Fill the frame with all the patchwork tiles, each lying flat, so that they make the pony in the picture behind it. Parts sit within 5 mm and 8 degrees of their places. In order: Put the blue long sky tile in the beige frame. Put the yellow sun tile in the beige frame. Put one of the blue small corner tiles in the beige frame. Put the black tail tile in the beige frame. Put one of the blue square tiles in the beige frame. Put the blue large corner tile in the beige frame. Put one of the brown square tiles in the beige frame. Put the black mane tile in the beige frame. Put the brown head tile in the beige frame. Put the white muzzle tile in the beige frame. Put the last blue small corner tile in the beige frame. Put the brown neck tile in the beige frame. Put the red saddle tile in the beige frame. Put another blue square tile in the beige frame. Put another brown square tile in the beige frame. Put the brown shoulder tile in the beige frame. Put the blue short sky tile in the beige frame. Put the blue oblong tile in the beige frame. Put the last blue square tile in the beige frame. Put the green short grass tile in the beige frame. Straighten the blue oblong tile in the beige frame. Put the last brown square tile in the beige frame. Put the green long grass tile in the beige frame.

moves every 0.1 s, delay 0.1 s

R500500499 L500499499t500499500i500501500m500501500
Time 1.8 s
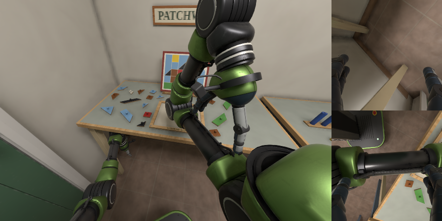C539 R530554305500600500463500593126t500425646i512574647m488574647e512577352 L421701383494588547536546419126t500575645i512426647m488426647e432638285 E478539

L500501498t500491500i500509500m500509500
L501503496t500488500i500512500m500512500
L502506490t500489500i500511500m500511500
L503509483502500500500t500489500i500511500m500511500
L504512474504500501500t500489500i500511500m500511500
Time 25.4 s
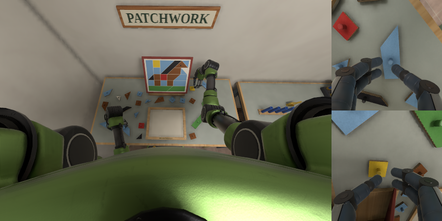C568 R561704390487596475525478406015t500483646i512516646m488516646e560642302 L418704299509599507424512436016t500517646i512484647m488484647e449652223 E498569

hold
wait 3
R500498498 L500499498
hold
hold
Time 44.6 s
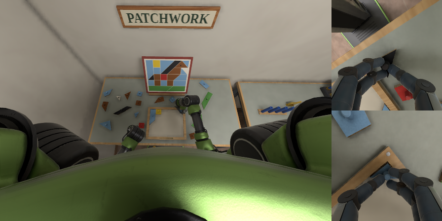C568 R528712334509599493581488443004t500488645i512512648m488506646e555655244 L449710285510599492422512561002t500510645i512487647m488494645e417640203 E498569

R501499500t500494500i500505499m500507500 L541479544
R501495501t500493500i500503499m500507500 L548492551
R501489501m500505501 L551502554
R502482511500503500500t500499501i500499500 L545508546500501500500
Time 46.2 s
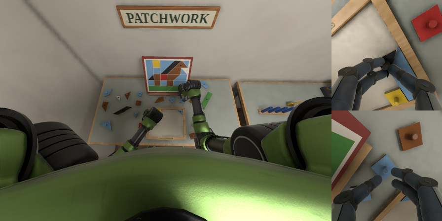C568 R533708361508599491568488427015t500483645i512516647m488515647e551655267 L474709311509599492423512563002t500510645i512487647m488494645e431654235 E498569

hold
hold
R499499498
hold
hold
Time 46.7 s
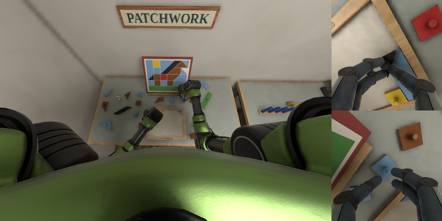C568 R533708360508599491568488427015t500483645i512516647m488515647e551655267 L474709311509599492423512563002t500510645i512487647m488494645e431654234 E498569

hold
R500505500 L500502499500499500500
R500510500 L499503499
R500515500 L499505499500498500500
R500516499t500504500i500495500m500496500 L499506499
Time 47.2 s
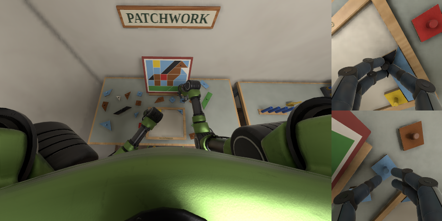C568 R533709360508599491568488428015t500483645i512516647m488515647e551655267 L474710311509599492423512562002t500510645i512487647m488494645e431654234 E498569

R500513499t500505500m500495500 L499506500
R500510499t500505500i500494500m500495500 L499505501500500500500
Rt500505500i500494500m500495500
Rt500499500i500499500m500495500
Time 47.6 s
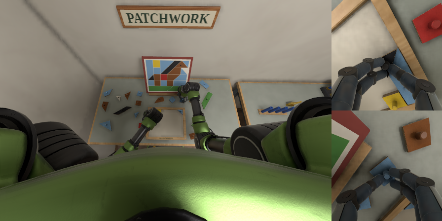C568 R533714360508599491568488428007t500487645i512512647m488511647e551655267 L473712311510599492422512561002t500510645i512487647m488494645e431654234 E498569

Rt500499500m500495500
Rt500502499i500496498m500499499 L500500499
Rt500505499i500493498m500498499
Rt500506499i500493498m500499499
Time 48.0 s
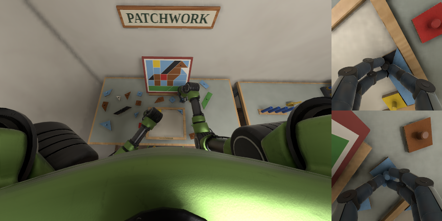C568 R533714361508599491568488427003t500488645i512512647m488506646e551655267 L473712311510599492422512561002t500510645i512487647m488494645e432654235 E498569

hold
Rt500504498
hold
R501499498 Lt500499500
R500491498 L500501499i500501500
R500480498 Lt500501500i500499500m500499500
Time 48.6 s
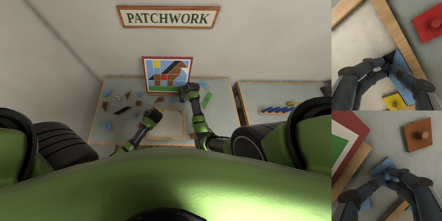C568 R533714360508599491568488428002t500490645i512511648m488506646e551655267 L473712311510599492422512561003t500511645i512488647m488494645e432654234 E498569

R497469497500497500500 L500501499t500502500i500498500m500497500
R492465494500493500500 Lt500504500i500497500m500496500
R483473486500483500500 Lt500505500i500496500m500496500
R474484478500474500500 L500498499i500497500
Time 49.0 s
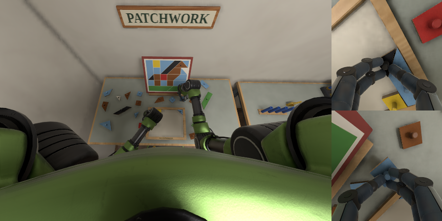C568 R532705359509599492571488431002t500490645i512511648m488506646e551655267 L473712311509599492422512561007t500512645i512485647m488491645e431654234 E498569

R465494470500464500500 L500491500t500504500i500500499
R459498465499458500500 L499484499
R455499463499454500500 L494478499500497500500i500501500m500496501
R454499462499452501500 L486476499500493500500
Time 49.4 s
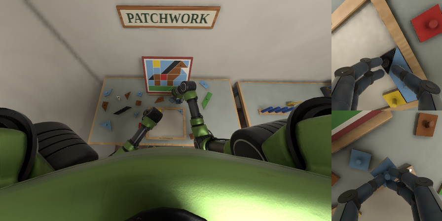C568 R520702350512599496593487465002t500490645i512511648m488506646e550655263 L473709311510599492422512561013t500516645i512484646m488489645e432654235 E498569

R454500461499452501500 L470482498500484500500t500500501m500496501
R454500461499451501500 L453490498500476500500
R454500462499452501500 L434497496500466500500
R454499463499452501500 L422499496500460500500
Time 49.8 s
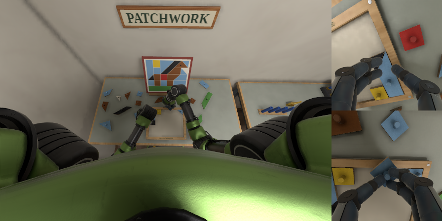C568 R505702337512599503597487520002t500490645i512511648m488506646e549656261 L462704311511599494412513545015t500517645i512484647m488485646e432653231 E498569

R455499464499453501500 L415500495500456501500
R458500465499455501500 L413500495500455501500
R465503471499462500500 L412500494500454502500
R472507477499470500500 L412500494500454502500
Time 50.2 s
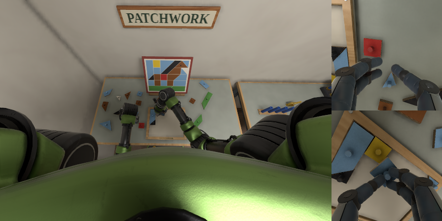C568 R490702326509599508573488568002t500490645i512511648m488506646e547655262 L434704310514599500401514497015t500516646i512484647m488485646e440653225 E498569

R483512486500481500500 L412499494499454502500
R491515492500490501500t500504499i500492497 L412499494499454502500
R497515497 L414499494499455502500
R499512498 L419500494499458502500
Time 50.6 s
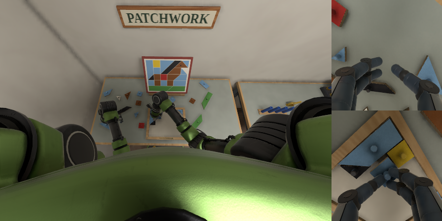C568 R484706321507599510556488582002t500489645i512511648m488506646e545655264 L405704309512599506416513447015t500516646i512484647m488485646e449654234 E498569

L432501495499464501500
R501503499500500500500 L447503496500472501500
L466506497500482501500
R501500499 L482508498
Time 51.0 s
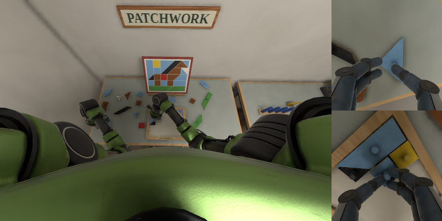C568 R484709321507599510556488582002t500489645i512511648m488506646e545655263 L383705307508599510444513418015t500516646i512484647m488485646e443656248 E498569

R501499499 L493508499499496501500
L499506499
L500504499500499501500
hold
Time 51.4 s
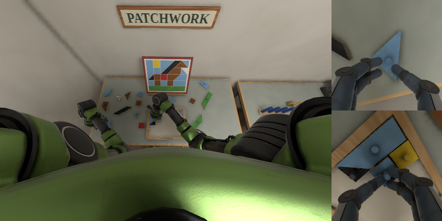C568 R484709321507599510556488582002t500489645i512511648m488506646e545655263 L379707307507599510449512415015t500516646i512484647m488485646e441656251 E498569

hold
hold
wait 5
R502500499 L500504499
R503501499500501500500 L500510498
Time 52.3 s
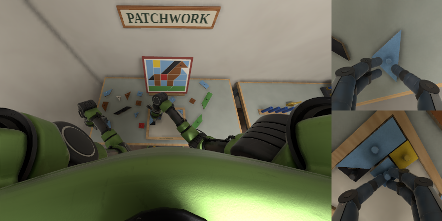C568 R484709321507599510556488582002t500489645i512511648m488506646e545655263 L379708307507599510449512415015t500516646i512484647m488485646e441656251 E498569

R503502499 L499514498
R502502499500502500500 L500515498t500495500i500504500m500503500
R501504499 L500513499i500505500m500504500
R501505499 L500510499t500495500i500505500m500504500
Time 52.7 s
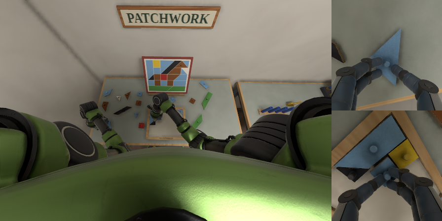C568 R484710321507599510557488581002t500489645i512511648m488506646e545655263 L379712307507599510449512415011t500514646i512486647m488486646e441656251 E498569

R499506500 Lt500495500i500505500m500504500
R498505501 Lt500499500i500501500m500504501
Lt500501500m500504500
R499501501 L501501500m500505500
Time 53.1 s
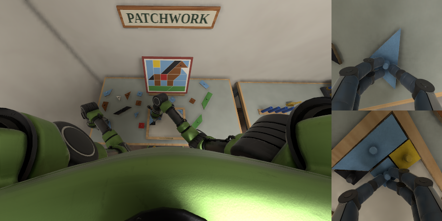C568 R484712321507599509557488581002t500489645i512511648m488506646e545655263 L379714307506599510449512415005t500511646i512487648m488491647e441656251 E498569

R500500500 Lt500497499i500504498m500501499
Lt500494498i500506498m500502499
hold
Lm500501499
R501500499t500502500i500496499 L501494499i500506498
R501501499t500501500i500499500 L501485499
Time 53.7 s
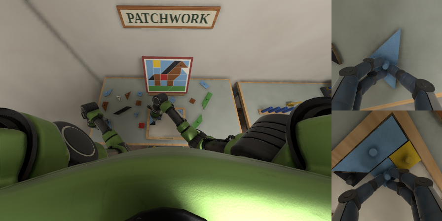C568 R483712321507599509557488581002t500489645i512511648m488506646e545655264 L379714307506599510449512415001t500510645i512488647m488494646e441656251 E498569

Rt500499500i500502500m500502500 L503474500500499500500
R501501499t500497499i500503499m500503500 L506466501501497501500
Rt500495499i500504499m500505500 L516470503504493503500
R501499499t500494500i500505499m500507500 L529483505507488506500
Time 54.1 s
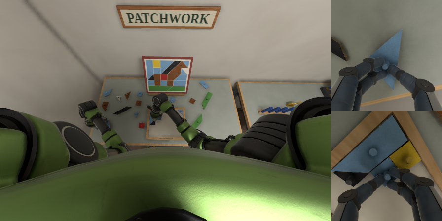C568 R484712321507599509557488581004t500488645i512513648m488507646e545655264 L379708307506599511450512414001t500509645i512487647m488495645e441656251 E498569

R501495499501500500500t500493501i500503500m500507501 L546497508512482507500
R501489499501500501500t500494501i500501500 L561506510517475506500
R503484500504498503500t500499501i500499500m500503501 L573508512520471502500
R507483502507495505500 L580507513521468496500
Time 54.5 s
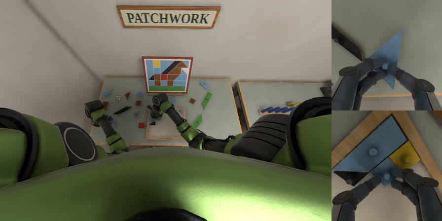C568 R484711321507599510557488581017t500482645i512517647m488514646e545655263 L392704310496597522465519408001t500509645i512487647m488495645e448655241 E498569

R516488507512488507500t500502500 L583503516520466489500
R527497515518479508500 L584500519517466482500
R540504523521469506500 L583498522511466477500
R550506530522461500500 L583495524505468474500
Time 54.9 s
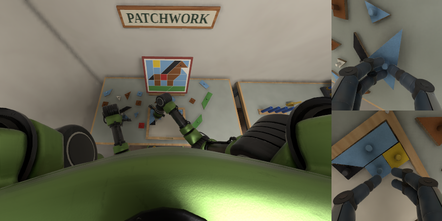C568 R487707324498598522548482586016t500483646i512516647m488515647e549656258 L418706316490591541503542409001t500509645i512487647m488495645e449653227 E498569

R559504534520457493500 L583493525499470474500
R566503537517455487500 L584491525494474476500
R572501538513454482500 L586491523489479481500
R575500539509453478500 L591491519486485486500
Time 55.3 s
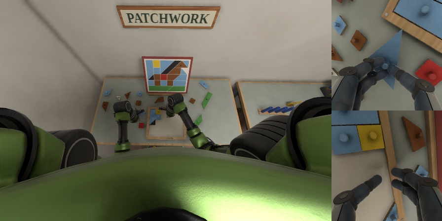C568 R505708336485590541505460591016t500483646i512516647m488515647e553656252 L446704324499591541546537419001t500509645i512487647m488495645e443654230 E498569

R576499539505453477500 L593492514483490492500
R576499538501454477500 L593494509482493497500
R574498536496456478500 L584498505483495502500
R570496533493458480500 L569503502485495506500
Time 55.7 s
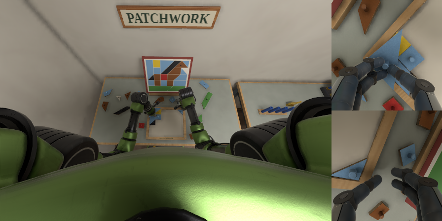C568 R530709349484590539448458574016t500483646i512516647m488515647e552656257 L476702329503597524561517423001t500509645i512487647m488495645e442656247 E498569

R561494528489463484500 L549510500489496507500
R549494521485469489500 L529515500493497506500
R534494515484478493500 L513517500497499504500
R519496510485487495500 L504515500
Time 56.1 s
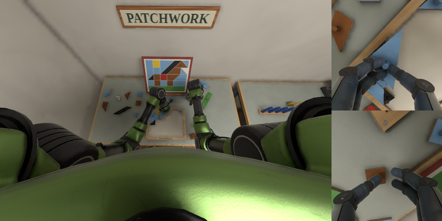C568 R551708358486597522414478546016t500483646i512516647m488515647e551655268 L495705329494599510564511424001t500509645i512487647m488495645e448655260 E498569

R509498505489494497500 L501510499500500501500
R503501502493498498500 L500505499
L500501499
Lt500497499i500507497
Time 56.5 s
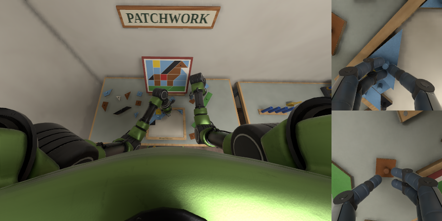C568 R557707360488599505408487538016t500483646i512516647m488515647e551653277 L496709329492599509564512424001t500509645i512487647m488495645e449655261 E498569

hold
hold
hold
hold
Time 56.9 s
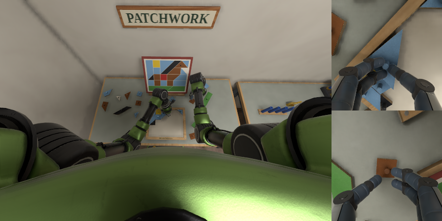C568 R557708360489599504408488538016t500483646i512516647m488515647e551653278 L496709330492599509564512424001t500510645i512488647m488495645e449655262 E498569

R498499500 L499499499
hold
hold
hold
hold
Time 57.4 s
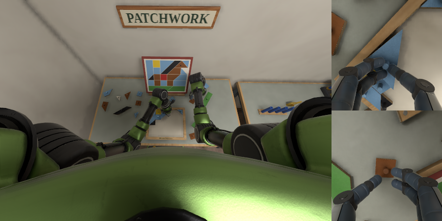C568 R557708361489599505408488538016t500483646i512516647m488515647e551652278 L496709329492599509564512424001t500510645i512488647m488495645e449655261 E498569

R500505499 L499500499500497500500
R500510500 L499501499500495499500
R500515500 L499501499500494499500
R499516500t500504500i500495500m500496500 L500502499
R499513499t500505500i500494500m500495500 L500504499
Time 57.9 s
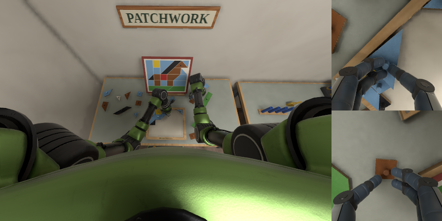C568 R557710361489599505408488538016t500483646i512516647m488515647e551652279 L496709329493599509567511427001t500510645i512488647m488495645e448655261 E498569

R499510499t500505500i500494500m500495500 L499506499500499500500
Rt500505500i500494500m500495500 L498506500
R500502499t500501500i500499499m500495500 L497505500
Rt500499500m500495500 L497503501
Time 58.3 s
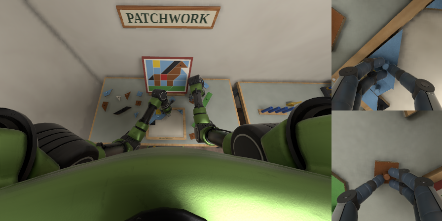C568 R556714361489599505408488538006t500488646i512511648m488510647e551652279 L496711330493599508569511428001t500510645i512488647m488495645e448655261 E498569

Rt500502499i500495498m500499499
Rt500505498i500492498m500498498 L499500500
hold
hold
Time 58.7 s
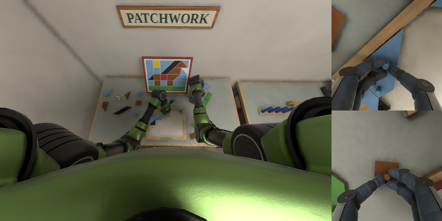C568 R557714361489599505408488538002t500489645i512511647m488505645e551652279 L495712330493599508569511428001t500510645i512488647m488495645e448655261 E498569

R499490499 L500500499t500498499i500503499
R499480499 L500501499t500501500i500501500
R498469498501498501500 Lt500502500i500499500m500498500
R495466495501495501500 Lt500503500i500497500m500497500
R489474489501488501500 Lt500504500i500496500m500495500
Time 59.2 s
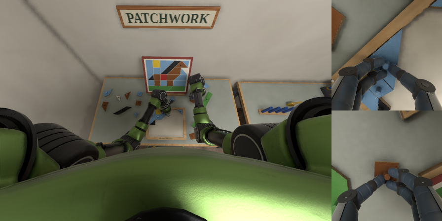C568 R556709361489599505408488537002t500489645i512511648m488505645e551652278 L495712330493599508569511428003t500511645i512487647m488494645e448655261 E498569

R482485483501480501500 L499497499t500505500i500495500m500493501
R473495475501470501500 L499491499t500505500i500499499m500493501
R466498470502463501500 L498485499m500495501
R458500464502457500500 L492479499500497500500t500501500
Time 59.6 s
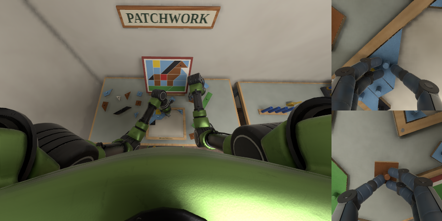C568 R551703356486599504403486518002t500489645i512511648m488505645e550654272 L495711330493599508569511428014t500516645i512483647m488488646e448655261 E498569

R452500462502455500500 L483477500500494500500
R447500461501454500500 L463482502500487500500m500499500
R443499461501453500500 L444489504500481500500
R440499461501453500500 L426496505500474501500
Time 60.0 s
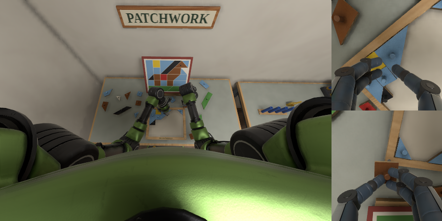C568 R536703344486599498406486468002t500489645i512511648m488505645e551656257 L490704330492599508573511433015t500517645i512484646m488485646e446655259 E498569

R438499461501453500500 L416499505500470501500
R437499461500454500500 L411500505500468501500
R436500461500454500500 L409500506500467501500
R436500462500454501500 L408500507500467502500
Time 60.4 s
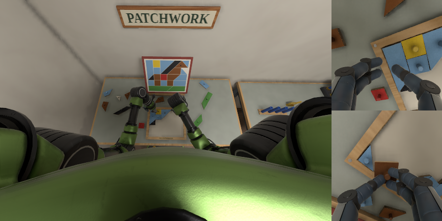C568 R516703331490599492437488424002t500489645i512511648m488505645e555656249 L464704332490599505591511459016t500517645i512484646m488485646e443656252 E498569

R437500462500454501500 L408500507500467502500
R441499464500457500500 L409500507500468502500
R446499467500461500500 L412500506500469502500
R457502474499469500500 L422501506500473502500
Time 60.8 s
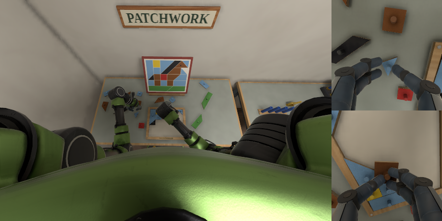C568 R495703319496599489485489402002t500489645i512511648m488505645e557656250 L433704335489599500599511496016t500517645i512484646m488485646e442656252 E498569

R468506480499477500500 L437503504500478501500
R481511488499486500500 L459506503500485501500
R491514493 L478508501
R497514497500498500500 L491508501500496502500
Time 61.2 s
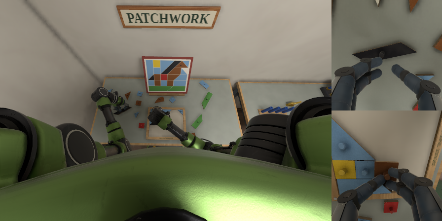C568 R483704311501599488515488402002t500489645i512511648m488505645e556656252 L411705336490599497597511523016t500517645i512484646m488485646e439655257 E498569

R500512498 L498506500
R500507499 L500504500
hold
hold
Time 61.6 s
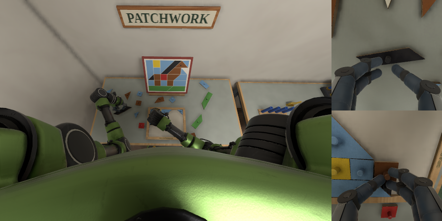C568 R482709311502599488517488402002t500489645i512511648m488505645e555656252 L408707337488599496596512527016t500517645i512484646m488485646e438655258 E498569

hold
R501500500
hold
R501500499
L501499499
R502500498 L502499499
hold
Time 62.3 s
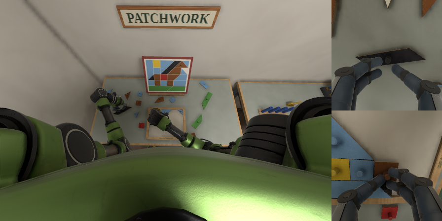C568 R482709311502599488517488402002t500489645i512511648m488505645e555656252 L408708337488599496596513527016t500517645i512484646m488485646e438655258 E498569

hold
hold
hold
R501501499500501500500 L500504498
R501503500500503500500 L500510498
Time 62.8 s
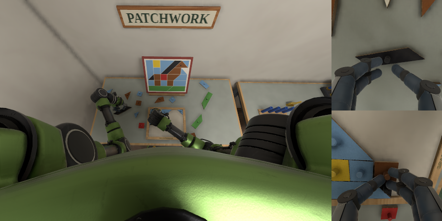C568 R482709311502599488517488402002t500489645i512511648m488505645e556656252 L408708337488599496596513527016t500517645i512484646m488485646e438655258 E498569

R501505500 L500515498
R500505500 L500516499t500496500i500503500m500503500
R499505500 L500513499i500504500m500504500
R498504500 L500509499t500496500i500504500
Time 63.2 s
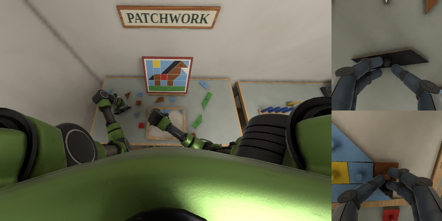C568 R482711311501599488514488402002t500489645i512511648m488505645e555656252 L408713336488599496596513527013t500515645i512485646m488486646e438655257 E498569

R498503500 L501505499t500496500i500504500m500504500
R498502500 Lt500496500i500504500m500504500
Rt500504499i500492497 Lt500501500i500499500m500504500
Lm500504500
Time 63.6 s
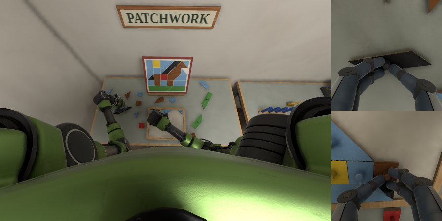C568 R481712311501599488514488402002t500489645i512511648m488505645e555656252 L408714337488599496596512527005t500511645i512488647m488491646e438655257 E498569

Lm500504500
Lt500500501i500501500m500499500
Lt500497499i500504499m500501499
Lt500496499i500505499m500501499
Rt500502499i500496498 L500495499m500502499
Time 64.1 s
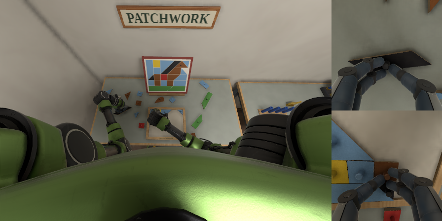C568 R481712311501599488514488402002t500489645i512511648m488505645e554656252 L408714336488599496596512527004t500511645i512487647m488493646e438655257 E498569

R501501499t500501500i500499500 L500484499500500499500
Rt500498500i500502500m500502500 L503473500500500498500
R501501499t500497500i500503500m500503500 L508465501499499496500t500499500i500503499m500500501
Rt500495500i500504500m500505500 L520468503497498495500
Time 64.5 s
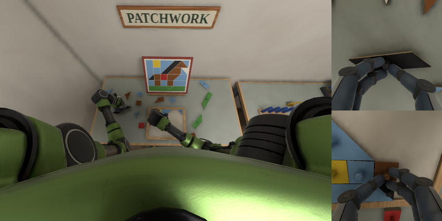C568 R481712311501599488514488402004t500488645i512512648m488506645e555656252 L409709336490599496596511527002t500510645i512488647m488495645e438655257 E498569

R501499499t500494500i500505499m500507500 L537478506496496495500
R501495499t500494500i500503499m500507501 L556489507495494496500t500497499i500504499
R501488499t500494501i500501499 L572496506496493497500
R505481499500501500500t500499501 L583498504496492498500
